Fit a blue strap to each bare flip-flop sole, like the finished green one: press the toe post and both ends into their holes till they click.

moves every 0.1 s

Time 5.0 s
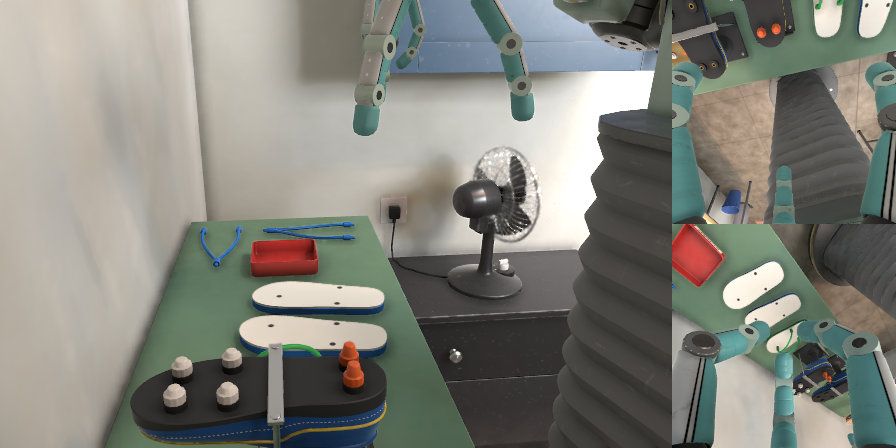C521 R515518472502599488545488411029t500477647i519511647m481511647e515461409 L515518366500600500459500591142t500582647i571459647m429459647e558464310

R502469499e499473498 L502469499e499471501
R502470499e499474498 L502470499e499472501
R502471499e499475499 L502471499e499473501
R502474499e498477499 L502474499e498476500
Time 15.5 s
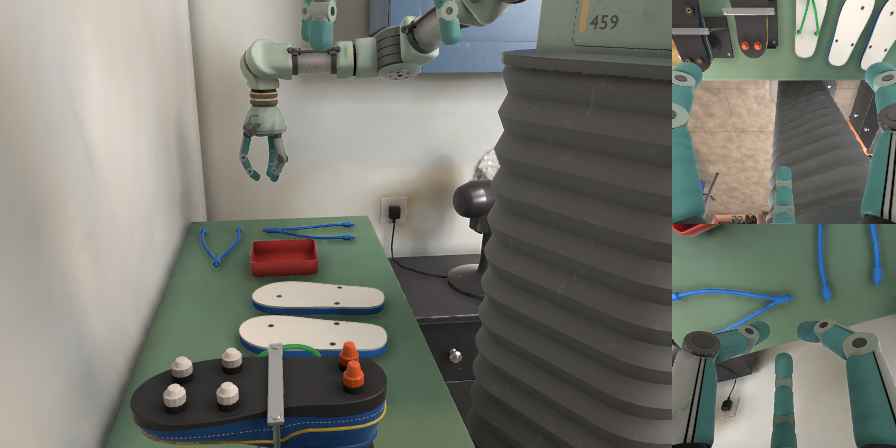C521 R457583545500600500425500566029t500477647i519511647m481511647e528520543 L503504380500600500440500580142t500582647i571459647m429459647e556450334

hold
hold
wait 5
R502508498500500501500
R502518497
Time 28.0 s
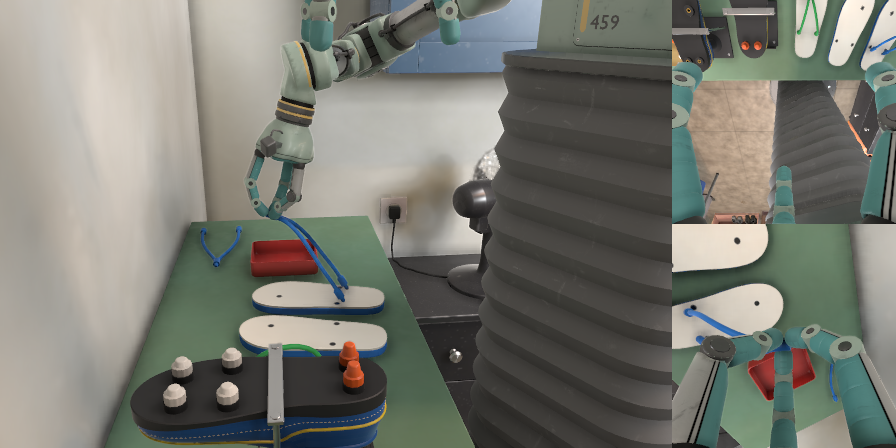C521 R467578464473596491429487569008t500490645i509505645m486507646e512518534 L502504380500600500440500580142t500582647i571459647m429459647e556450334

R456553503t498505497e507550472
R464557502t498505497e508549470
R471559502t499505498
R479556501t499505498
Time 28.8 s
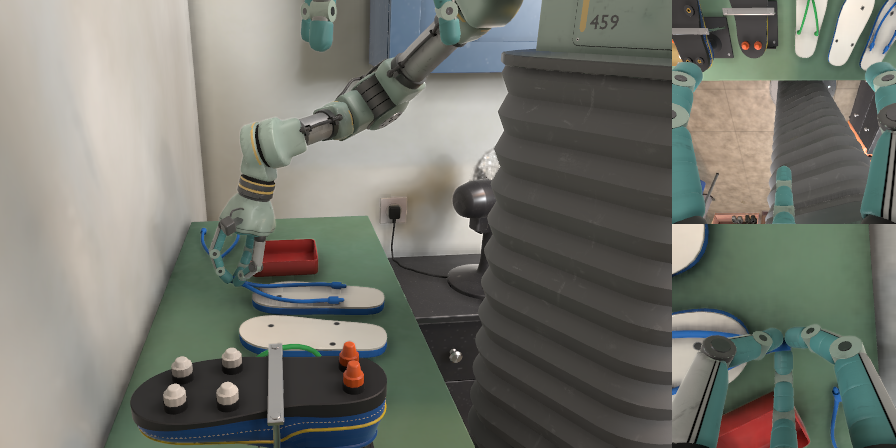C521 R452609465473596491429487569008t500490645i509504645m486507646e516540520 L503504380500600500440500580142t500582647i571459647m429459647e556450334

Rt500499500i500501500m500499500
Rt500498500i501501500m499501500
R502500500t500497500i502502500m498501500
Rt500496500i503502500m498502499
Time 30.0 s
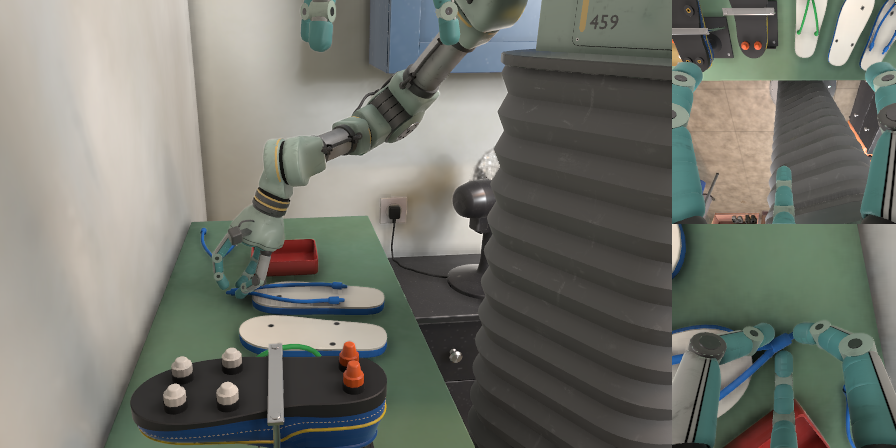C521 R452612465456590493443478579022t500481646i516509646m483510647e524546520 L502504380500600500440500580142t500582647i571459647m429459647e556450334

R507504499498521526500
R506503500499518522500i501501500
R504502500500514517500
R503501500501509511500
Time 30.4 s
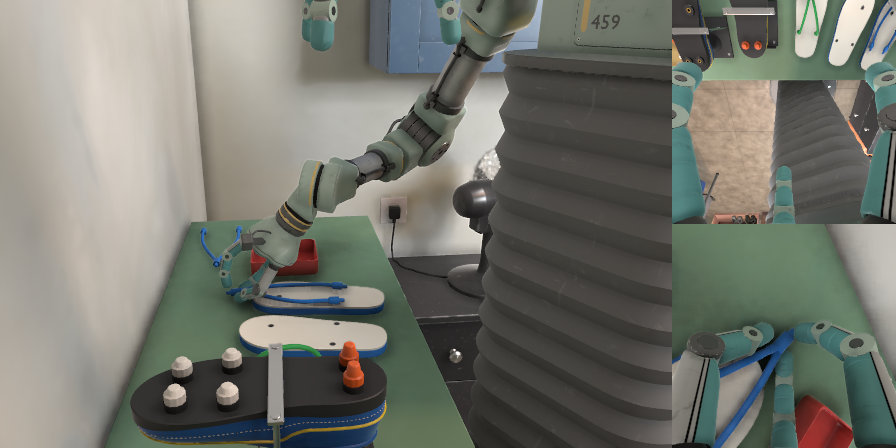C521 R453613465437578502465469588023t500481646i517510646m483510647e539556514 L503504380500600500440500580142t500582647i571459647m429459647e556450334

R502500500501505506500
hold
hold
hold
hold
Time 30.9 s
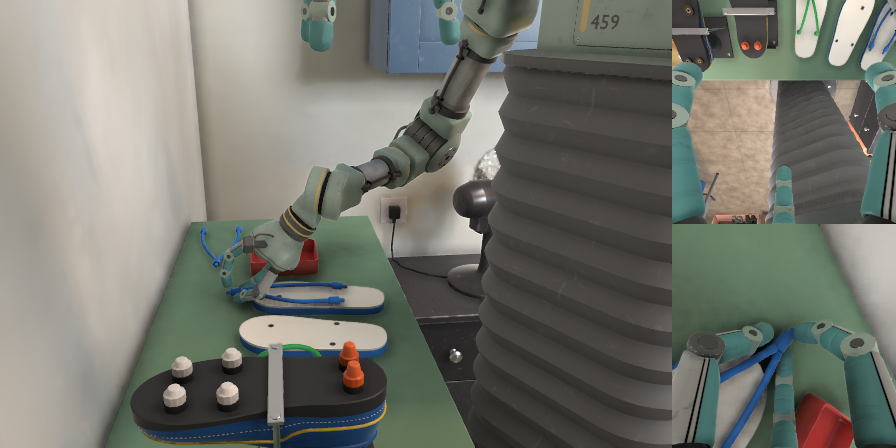C521 R453613465434575504469467589023t500481646i517510646m483510647e542559512 L503504380500600500440500580142t500582647i571459647m429459647e556450335

R503500500500499502500
R504501500500498504500t500504500i497498500m504497499
Ri496498500m505497499
Rt500504500m504497500
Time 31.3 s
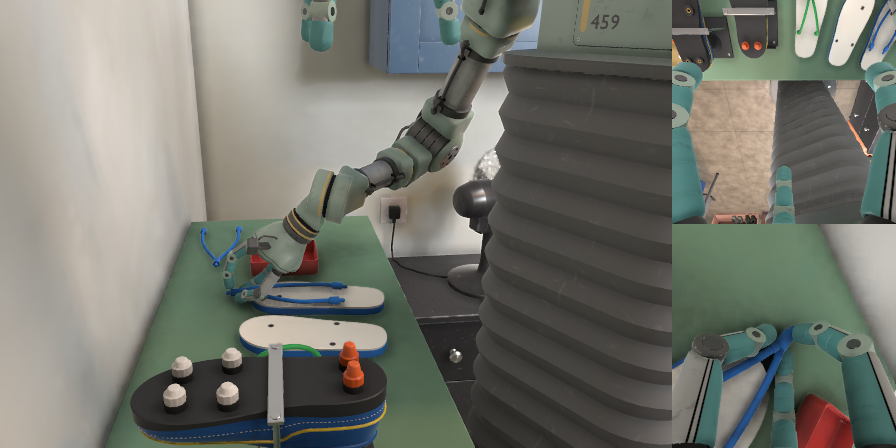C521 R454614465432573503468467589017t500484646i515508646m486508646e543559513 L503504380500600500440500580142t500582647i571459647m429459647e556450335

Rt500504500i496498500m504498500
R502499500t500504500i496498500m504498500
Rt500501500i496498500m500500499
Rt500501499i499499499m502498499
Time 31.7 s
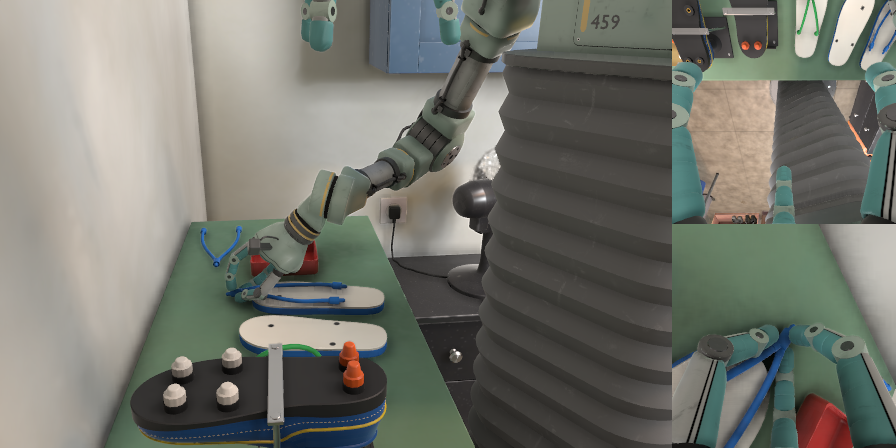C521 R454614466432573503468466589013t500485647i512507647m487508647e543559513 L503504380500600500440500580142t500582647i571459647m429459647e556450335

Rt500509496i490494494m511493494
Rt500516492i482490488m520488488
Rt500518491i480489487m522487486
Rt500513493i485491491m517488489
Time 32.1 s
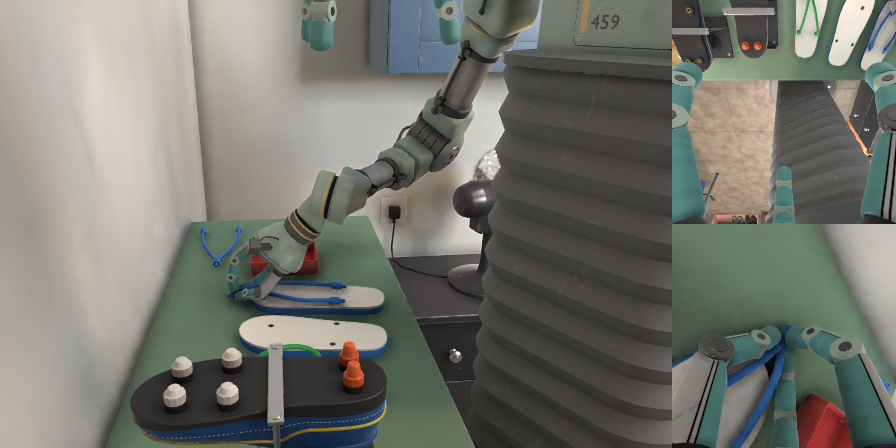C521 R454614466432573503468466589008t500488646i509505645m490508646e543559513 L503504380500600500440500580142t500582647i571459647m429459647e556450335

R501497500i486492491
R501496500
R501494500
R501493500
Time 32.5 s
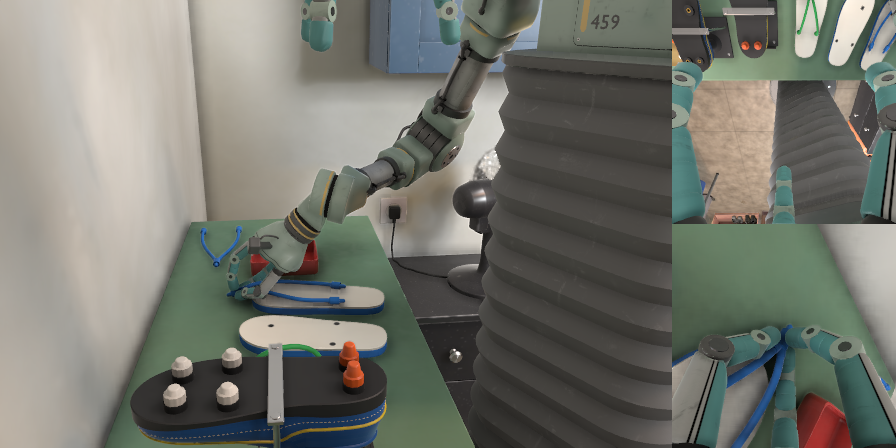C521 R454614466432573503468466589008t500488646i509505645m490508646e543559513 L503504380500600500440500580142t500582647i571459647m429459647e556450335

hold
hold
hold
hold
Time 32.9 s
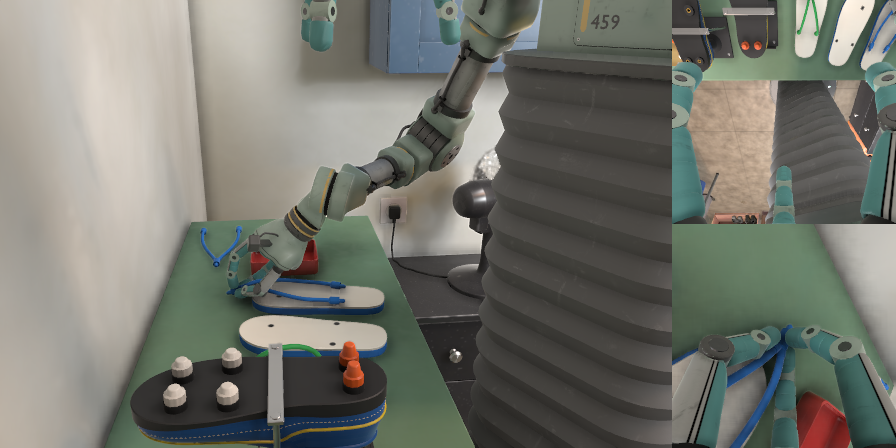C521 R454613466432573503468467589008t500488646i509505645m490508646e543559513 L503504380500600500440500580142t500582647i571459647m429459647e556450335

R503495499500501493500
R505492499501501484500
R507487498501501472500e465493494
R510485498501501464500e455491489
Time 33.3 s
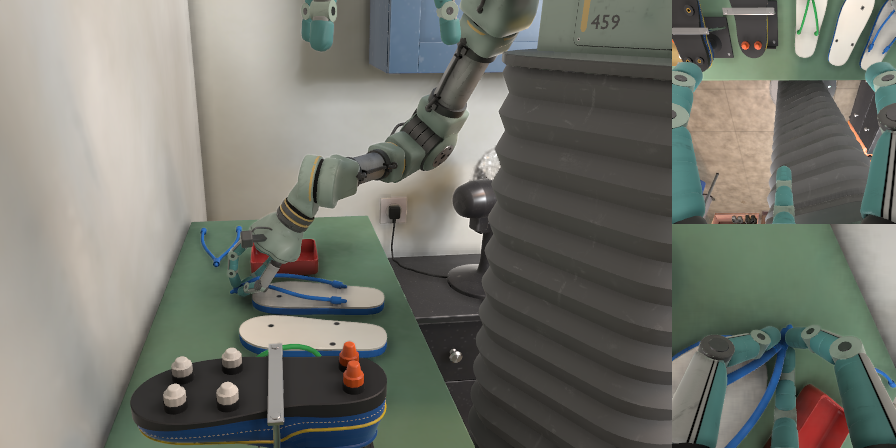C521 R455611466445583505464471589008t500488646i509505645m490508646e540558512 L503504380500600500440500580142t500582647i571459647m429459647e556450335

R514484496500500458500t500514493i485491490m518487488e448489484
R518484495499500454500t500516491i483490488m520486486e445487478
R522485494499500453500t500517490i480489486m522485484e445485476
R524486494499500455500t500518489i479489485m523484483
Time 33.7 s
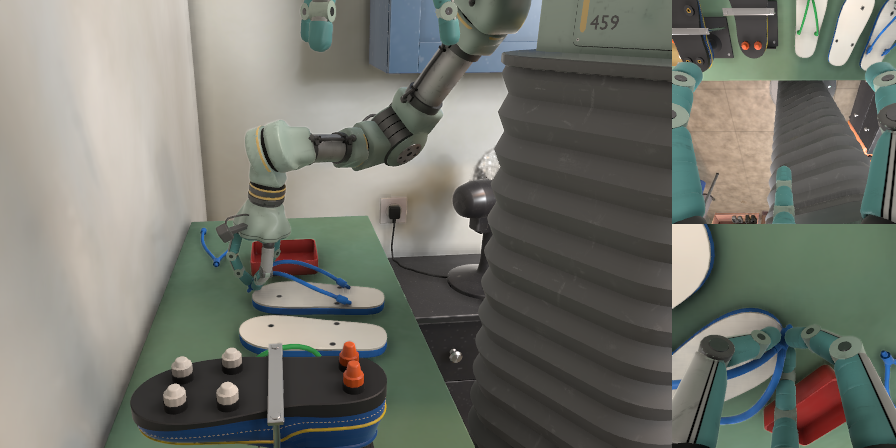C521 R461608464488599505456490589007t500488646i509505645m491508646e525555508 L502504380500600500440500580142t500582647i571459647m429459647e556450335

R525488494500500460500t500518490
R525491495500501466500
R522493496500501474500
R520496497500501481500t500515492i482490488m519486486
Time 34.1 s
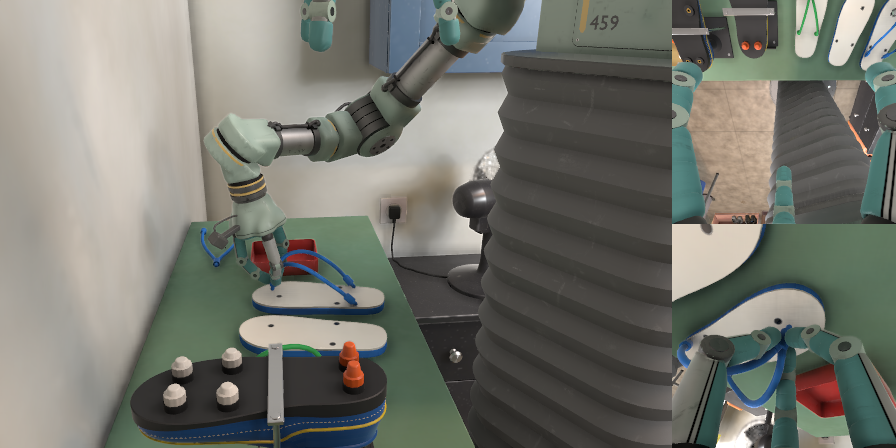C521 R469606463522597506455505589007t500488646i509505645m491508646e513549504 L502504380500600500440500580142t500582647i571459647m429459647e556450335

R514497498t500512494i486492491m516488490e488491499
hold
hold
Rm516488489
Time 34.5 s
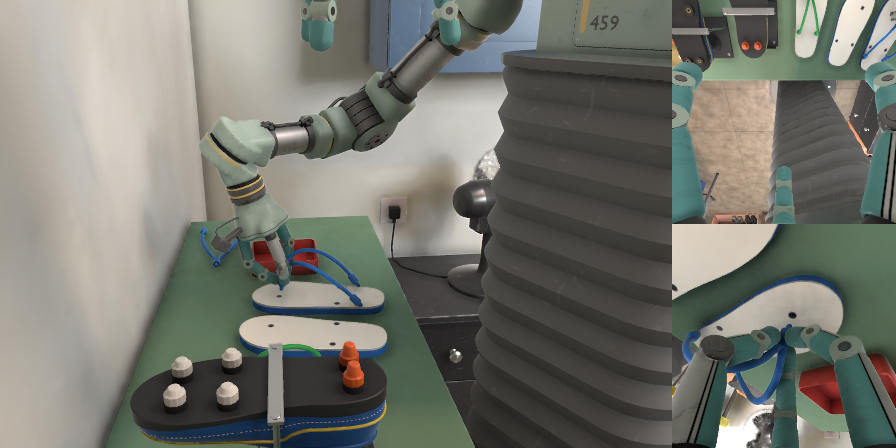C521 R472606463529596506456508589008t500488646i509504645m491508646e510547504 L503504380500600500440500580142t500582647i571459647m429459647e556450334

hold
hold
hold
hold
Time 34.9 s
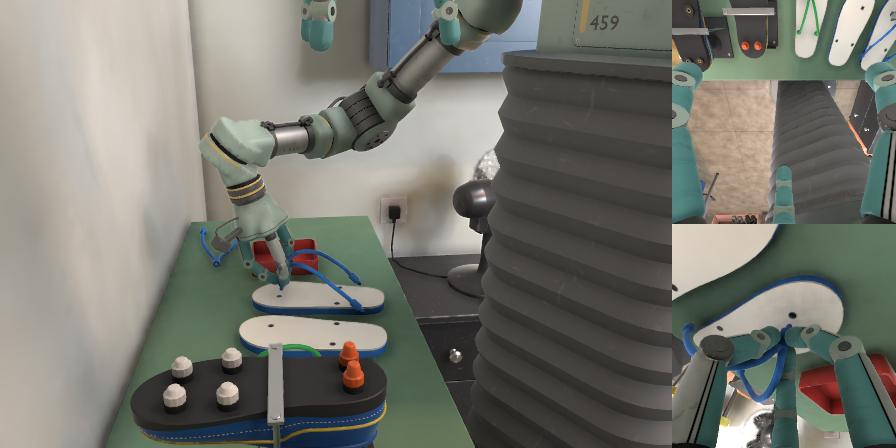C521 R472606463529595506456508589008t500488646i509504645m491508646e510547504 L502504380500600500440500580142t500582647i571459647m429459647e556450334

hold
hold
hold
hold
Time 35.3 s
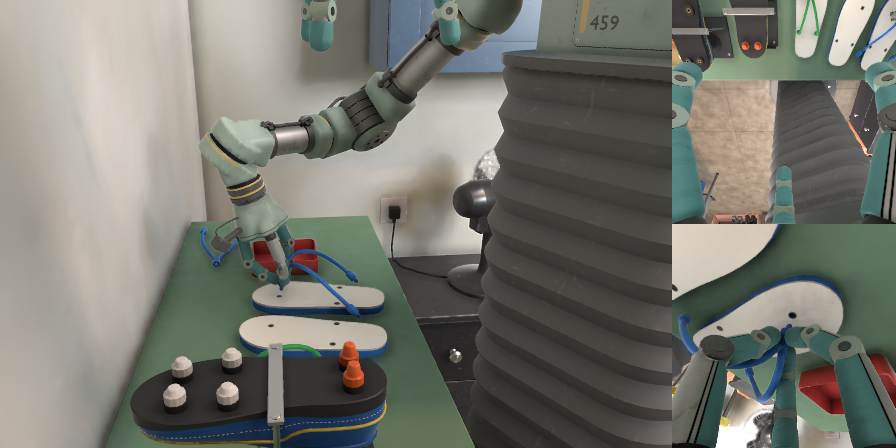C521 R472606463529595506456508589008t500488646i509504645m491508646e510547504 L503504380500600500440500580142t500582647i571459647m429459647e556450334

hold
hold
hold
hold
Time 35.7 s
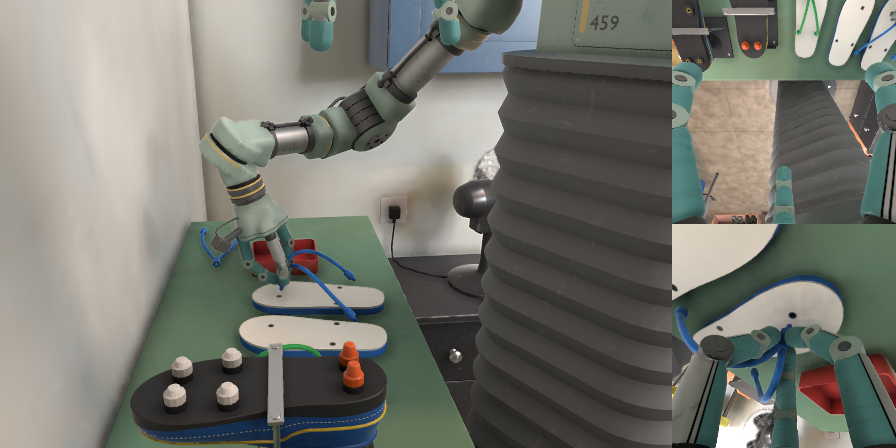C521 R472606463529595506456508589008t500488646i509504645m491508646e510547504 L503504380500600500440500580142t500582647i571459647m429459647e556450335

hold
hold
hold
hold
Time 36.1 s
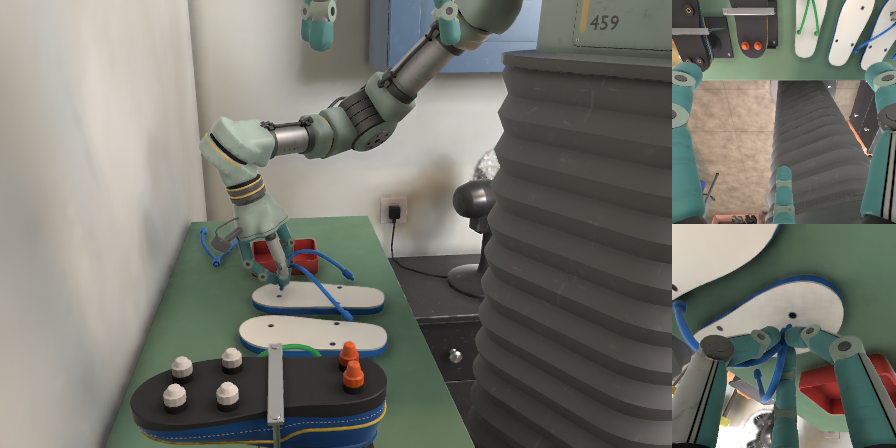C521 R472606463529595506456508589008t500488646i509504645m491508646e510547504 L503504380500600500440500580142t500582647i571459647m429459647e556450335

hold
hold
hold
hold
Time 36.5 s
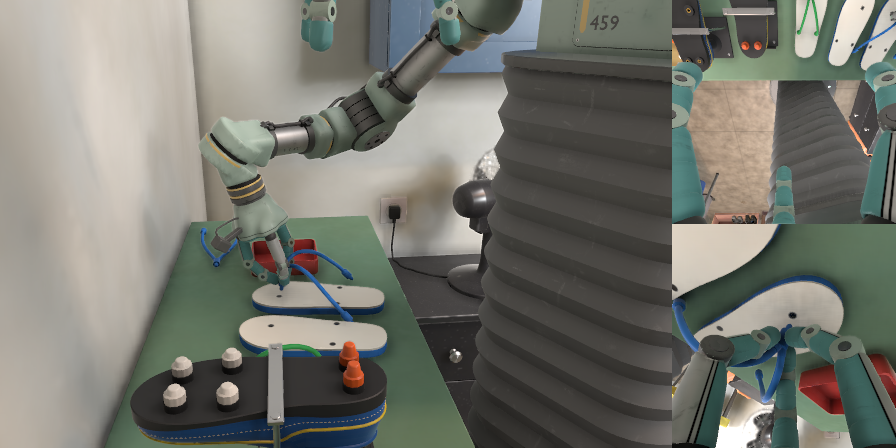C521 R472606463529595506456508589008t500488646i509504645m491508646e510547504 L503504380500600500440500580142t500582647i571459647m429459647e556450335

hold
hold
R500499499499500496500
R498500498498500493500e487494490
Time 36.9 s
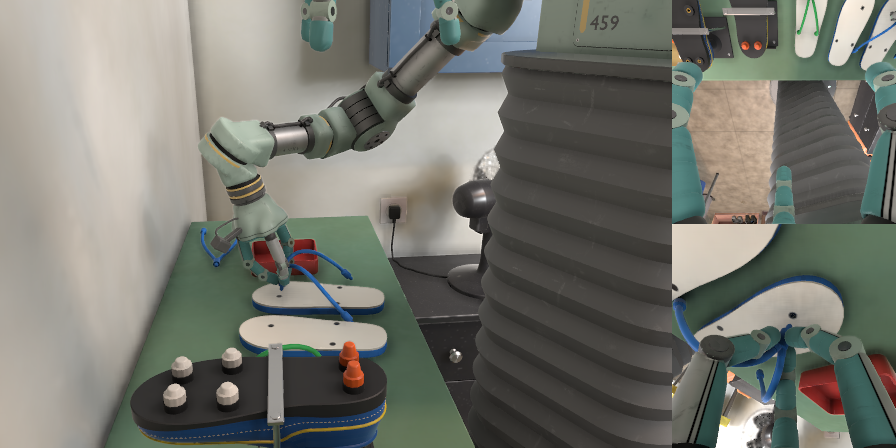C521 R472606463531595505456509589008t500488646i509504645m491508646e510547504 L503504380500600500440500580142t500582647i571459647m429459647e556450335

R496501497497500490500
R495501496497500489500e480489486
R497501497e485493487
R499502498
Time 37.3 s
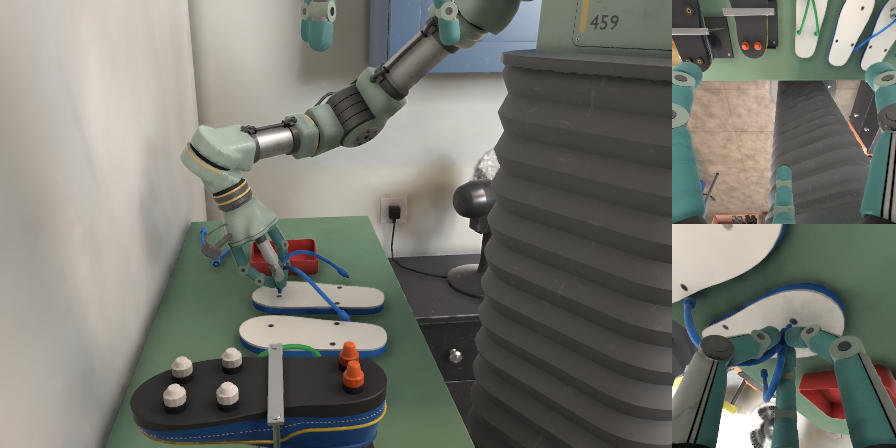C521 R471607461540591503457516589008t500488646i509504645m491508646e505544500 L502504380500600500440500580142t500582647i571459647m429459647e556450334

R501502500499500498500
R501504500
R502504500
R502505500
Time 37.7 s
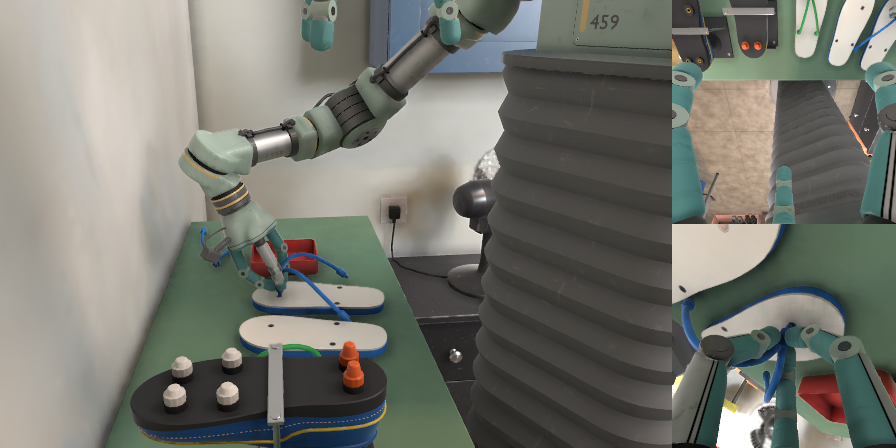C521 R471608462541591502458517589008t500488646i509504645m491508646e505544499 L503504380500600500440500580142t500582647i571459647m429459647e556450334

R502505500
R502505501
Rt500515492i484491489m518487487
Rt500517491i482490488m520486486
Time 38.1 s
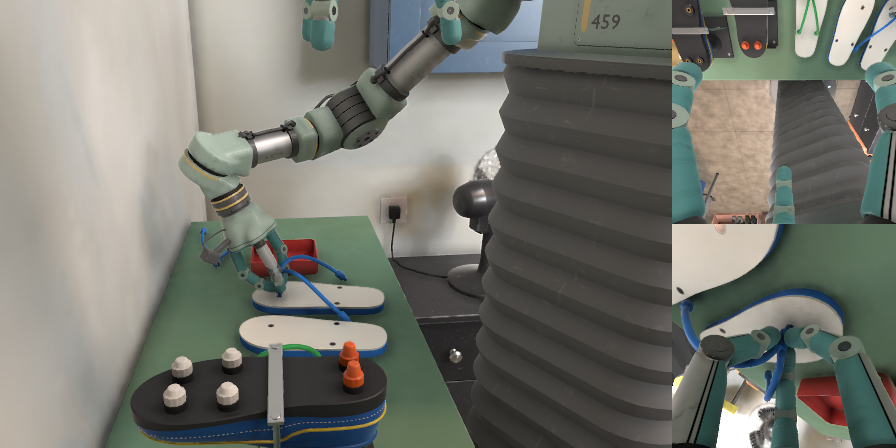C521 R470609462541591502458517589007t500488646i509504645m491508646e505545499 L503504380500600500440500580142t500582647i571459647m429459647e556450334

Rt500519490i480489486m522485484
hold
hold
R504503500
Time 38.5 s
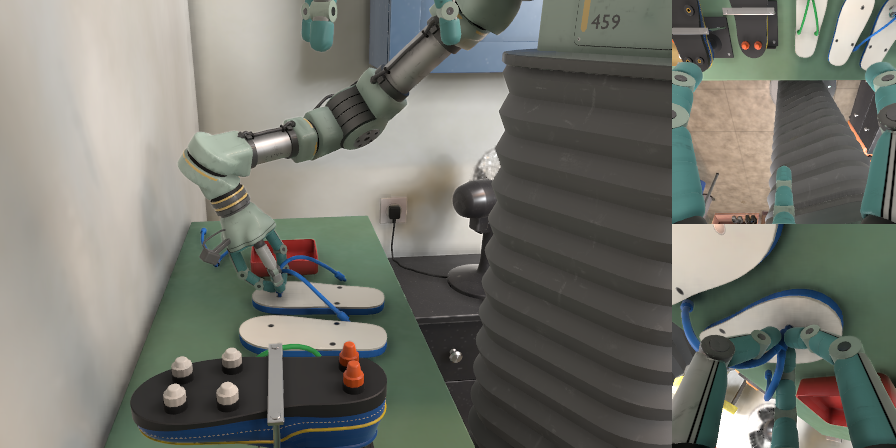C521 R470609462541591502458517589007t500488646i509504645m491508646e505545499 L503504380500600500440500580142t500582647i571459647m429459647e556450335

R504504500t500525484i472485477m530480474
R505506500t500527482i471484474m532479471
R505507501i470484474
R506509501
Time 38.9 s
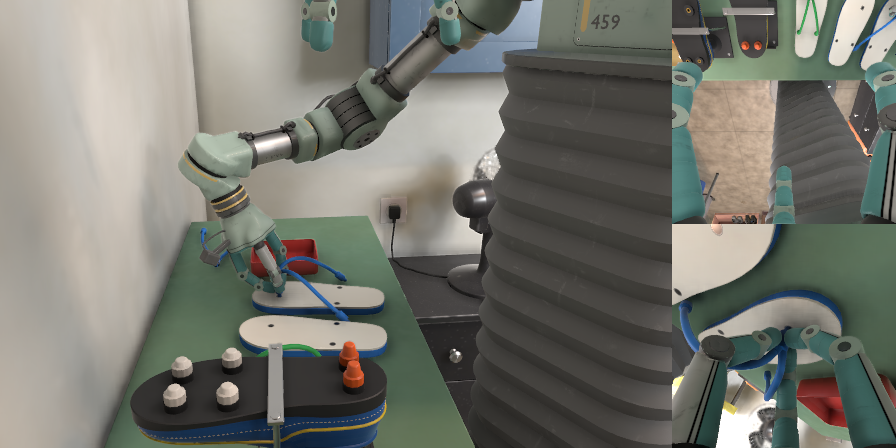C521 R470609462541591502458517589006t500489645i508504644m492509646e505545498 L503504380500600500440500580142t500582647i571459647m429459647e556450335

R506509501
R507509500
R508510501
R508511501
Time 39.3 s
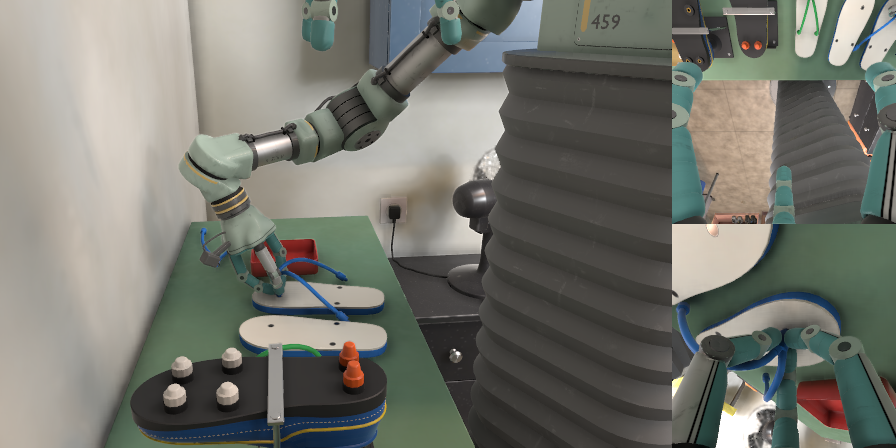C521 R470610462540591502458517589006t500489645i508504644m492509646e505545498 L503504380500600500440500580142t500582647i571459647m429459647e556450335

R508511501
hold
hold
hold
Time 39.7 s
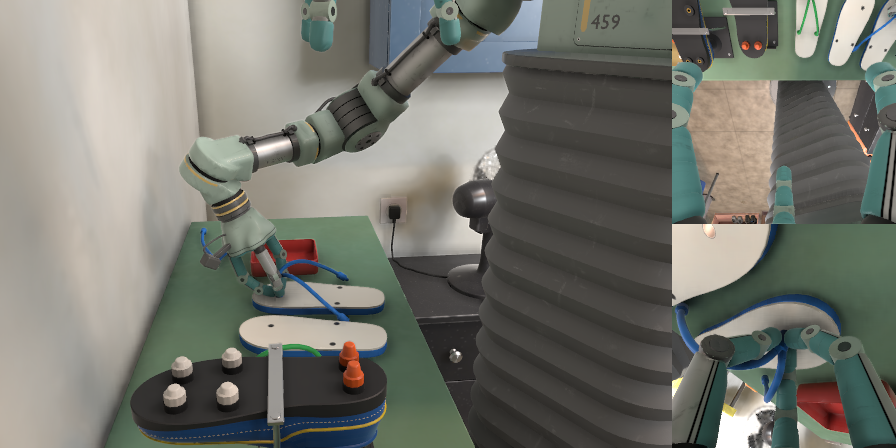C521 R470611462540591502458517589006t500489645i508504644m492509645e505546498 L503504380500600500440500580142t500582647i571459647m429459647e556450335

R504502500t500526483
R501498499t500518489i479488484m522483482
R500497499t500501497i497499496m504494495
R500496499t500489501i511507502m490502501
R499496499500500501500t500488501i513509502m487504501
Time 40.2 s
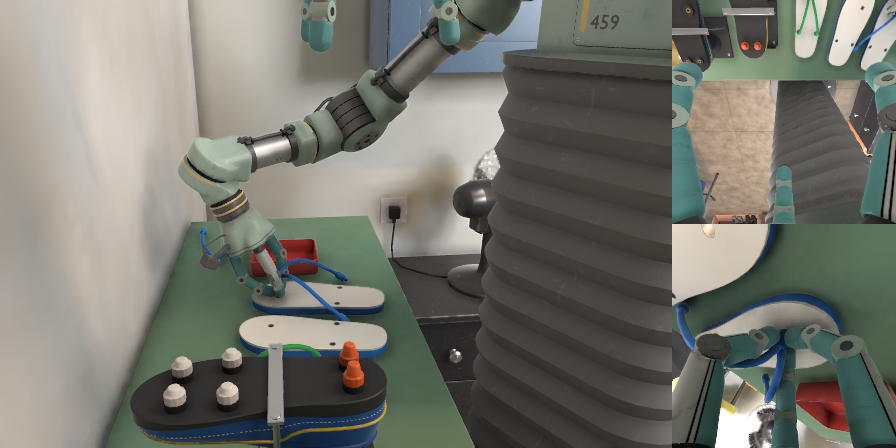C521 R470611462541591502458517589011t500485645i510505644m489508645e505545497 L502504381500600500440500580142t500582647i571459647m429459647e556450335

R497495499500500503500t500488502i514509504m487505502
R492495501501500507500t500495501i508504502m492503501
R487495502501500511500t500499500i506503502m498501500
R480492502502500516500t500501500i505503502e505504502
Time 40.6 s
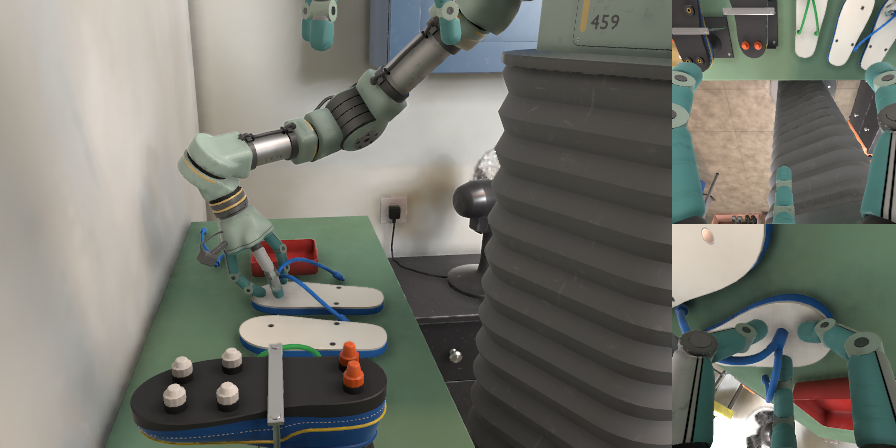C521 R468610462537593503457514589033t500475647i520511646m478512647e505545498 L503504380500600500440500580142t500582647i571459647m429459647e556450334

R477486502501500518500t500505500i499500501m504498500
R485474500498498514500t500505500i496498500m504498500
R497461497493494507500i495497499m504498500
R513452492487487498500t500504498i494496497m505497498
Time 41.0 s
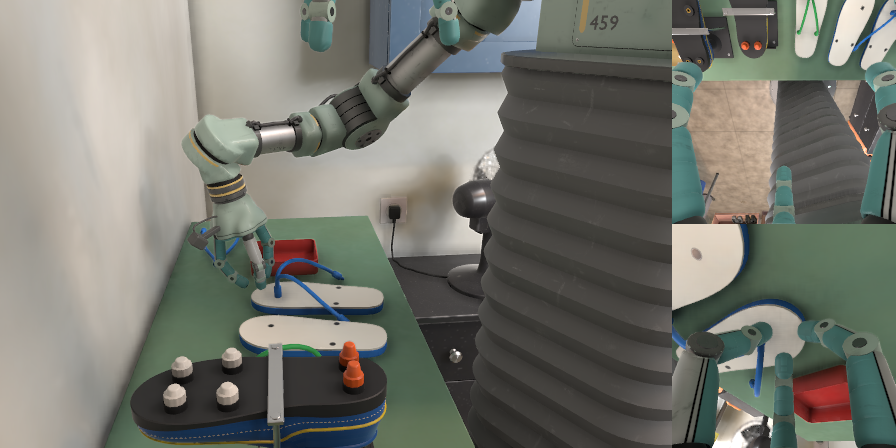C521 R461605462522598502454509588027t500480647i519511647m481511647e506544502 L502504380500600500440500580142t500582647i571459647m429459647e556450335

R526450487481480492500t500510496i487492494m513493494e496481523
R539460480477475489500t500502499i497498499m503498499e501489517
R547473474474473487500t500505498i493496497m507496497e507500510
R552491471474472487500t500495502i506504503m494503503e513512500
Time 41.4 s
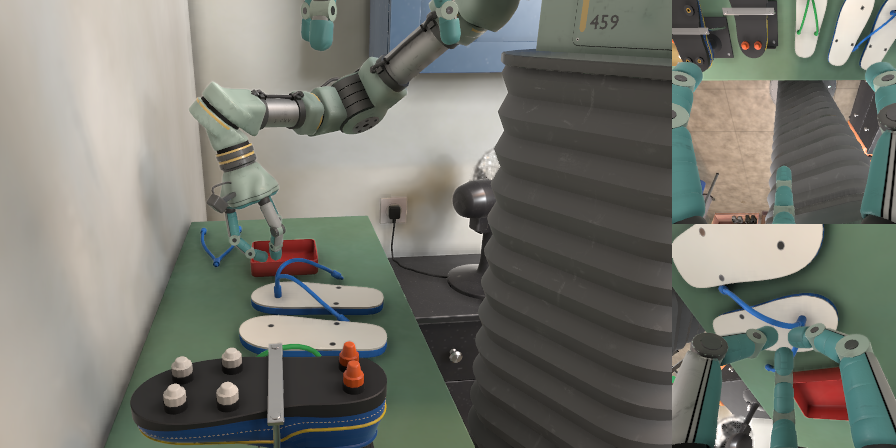C521 R471592457532594488437531572012t500485644i511506644m489507644e506540509 L503504380500600500440500580142t500582647i571459647m429459647e556450334

R551505471475473487500t500495502e516521491
R544516475478476488500e517526484
R535522481481480490500t500498501
R524524487487487493500m499501501
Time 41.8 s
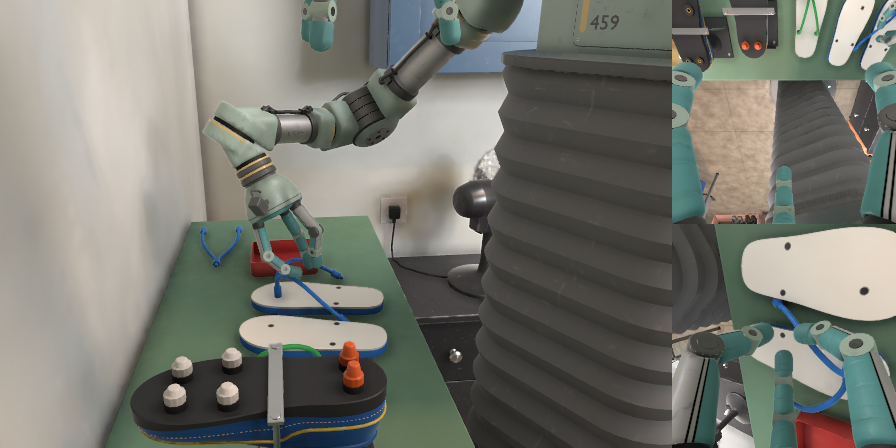C521 R485595448549584477427554543022t500481646i516510646m484509646e512546507 L503504380500600500440500580142t500582647i571459647m429459647e556450334

R516522491
R510515495497497499500
hold
hold
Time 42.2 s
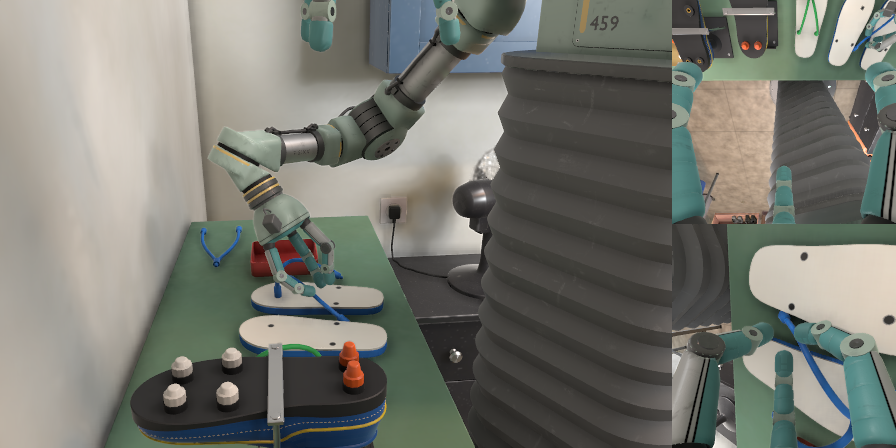C521 R489601446553581475427559535023t500481646i517510646m483510647e515551503 L502504380500600500440500580142t500582647i571459647m429459647e556450335

hold
hold
R502501497499492497500
R503504495498485495500
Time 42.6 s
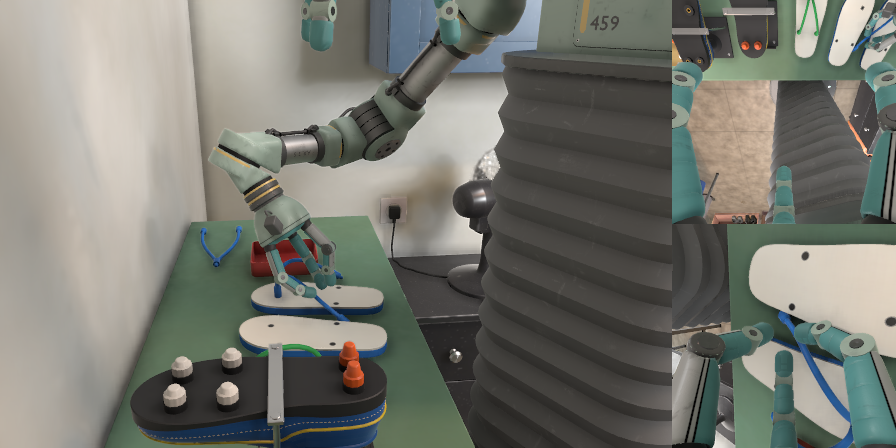C521 R489601446554580476426560532023t500481646i517510646m483510647e515551503 L503504380500600500440500580142t500582647i571459647m429459647e556450335

R506511493497479493500
R508517494497478493500t500503500i498498500m502499500
R508522495498483494500t500503499i497498499m504498498e487500475
R507522498t500502500i498499500m502499500e491500482
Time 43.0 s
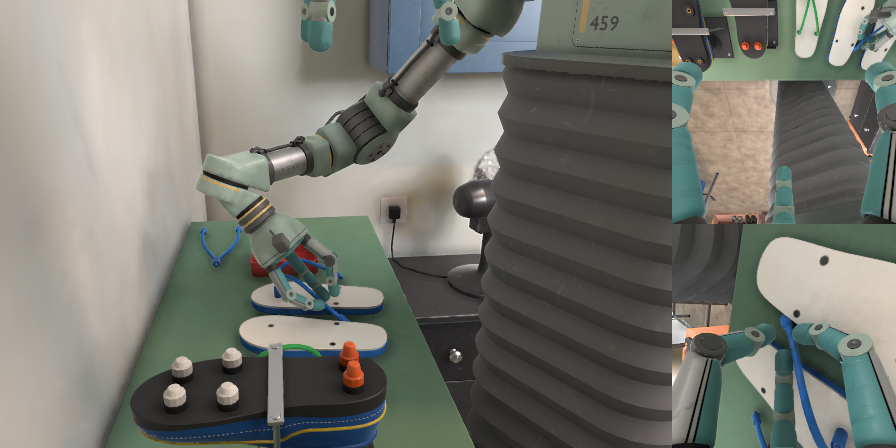C521 R491606444564575486426566515018t500483646i515508646m486508646e510551496 L502504380500600500440500580142t500582647i571459647m429459647e556450335

R505516499t500502499i498499499m503498498e495499489
Rt500505498i495497497m506496497e498500494
R502503500t500501500i499500500m501499500
Rt500502499i497498499m503498499
